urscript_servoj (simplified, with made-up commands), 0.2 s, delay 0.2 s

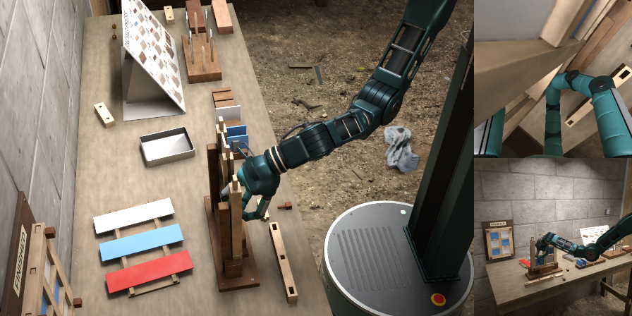R joints -42 35 74 -41 -58 -136, 596 339 958, 41 3 -91, -91 -7 -42, 13, tips 0 -30 158, 6 3 146, -6 4 146. Torso joints 713. Base. Camera 662 1165 1926, -6 -72 -70, -100 9 -2
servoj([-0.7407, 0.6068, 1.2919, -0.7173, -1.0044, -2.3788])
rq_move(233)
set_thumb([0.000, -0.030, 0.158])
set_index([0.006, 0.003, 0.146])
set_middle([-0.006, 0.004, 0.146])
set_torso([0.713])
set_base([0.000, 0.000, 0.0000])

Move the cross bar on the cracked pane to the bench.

servoj([-0.7397, 0.6064, 1.2990, -0.7131, -1.0082, -2.3851])
rq_move(255)
set_thumb([0.000, -0.023, 0.156])
set_index([0.000, 0.000, 0.142])
set_middle([0.000, 0.000, 0.142])
set_base([0.000, 0.000, 0.0004])
